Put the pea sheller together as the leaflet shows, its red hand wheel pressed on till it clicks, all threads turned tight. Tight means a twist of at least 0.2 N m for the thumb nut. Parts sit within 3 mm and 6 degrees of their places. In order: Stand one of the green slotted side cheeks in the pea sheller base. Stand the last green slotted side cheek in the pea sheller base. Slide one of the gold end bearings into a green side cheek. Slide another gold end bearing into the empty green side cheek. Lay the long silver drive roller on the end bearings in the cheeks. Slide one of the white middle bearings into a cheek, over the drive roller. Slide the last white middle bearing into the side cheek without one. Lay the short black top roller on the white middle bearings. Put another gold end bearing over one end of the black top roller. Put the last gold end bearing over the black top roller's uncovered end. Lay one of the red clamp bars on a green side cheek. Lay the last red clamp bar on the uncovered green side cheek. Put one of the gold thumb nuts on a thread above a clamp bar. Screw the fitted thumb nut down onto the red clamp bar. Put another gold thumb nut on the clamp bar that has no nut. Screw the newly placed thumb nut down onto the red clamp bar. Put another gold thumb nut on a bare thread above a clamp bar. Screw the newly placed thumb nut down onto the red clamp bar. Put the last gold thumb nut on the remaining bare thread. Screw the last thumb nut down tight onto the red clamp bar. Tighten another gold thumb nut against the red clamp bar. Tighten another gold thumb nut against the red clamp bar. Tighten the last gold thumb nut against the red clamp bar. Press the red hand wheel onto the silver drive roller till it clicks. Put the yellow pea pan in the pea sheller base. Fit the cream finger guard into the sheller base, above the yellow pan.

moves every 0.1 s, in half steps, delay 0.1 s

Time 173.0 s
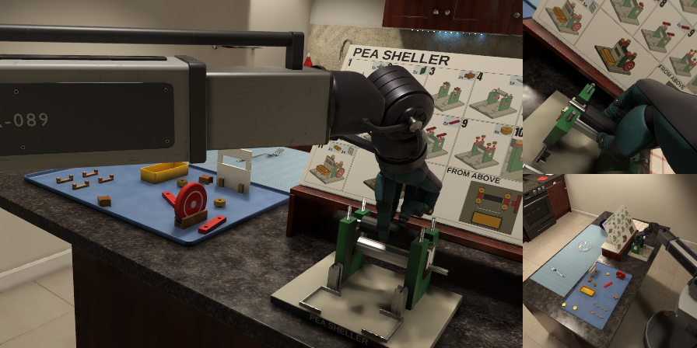C518 R553571412497600501561501579020t515530622i524565623m506565623r492529570l484529562e516522381

R500506502
hold
hold
hold
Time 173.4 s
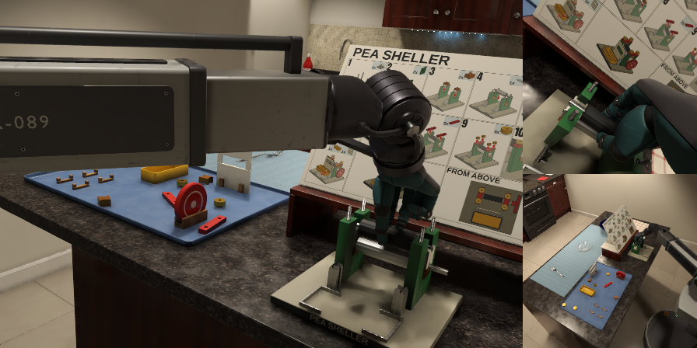C518 R552572413497600501561501579020t515530622i524565623m506565623r492529570l484529562e516523381

R502502500t502515495i499491498m500492497r500500499l500500501
Rt501500500i500501500m500501500r500500501l501500500
Rt500499500r500500499l501500500
Rr500500499l501500500
Rt500500499i500501500m500501500r500500499l500500501
Rt500499500l500500501
